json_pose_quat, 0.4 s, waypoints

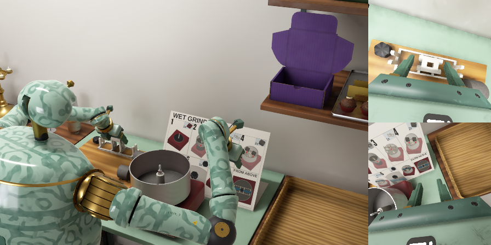R 529 -383 289, 57 -1 -82, -3 -100 0, 36. L 695 293 68, 55 8 -83, 15 -99 1, 75. Base. Camera -576 -970 1133, 71 50 -49, 57 -82 -2
{"right": {"position": [0.529, -0.383, 0.289], "rotation": [0.002, 0.954, -0.014, 0.298], "gripper": 0.036}, "left": {"position": [0.695, 0.293, 0.068], "rotation": [0.018, -0.955, -0.072, -0.287], "gripper": 0.075}, "base": [0.000, 0.000, 0.000]}

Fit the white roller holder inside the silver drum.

{"right": {"position": [0.529, -0.384, 0.289]}, "left": {"position": [0.696, 0.292, 0.068], "gripper": 0.035}}
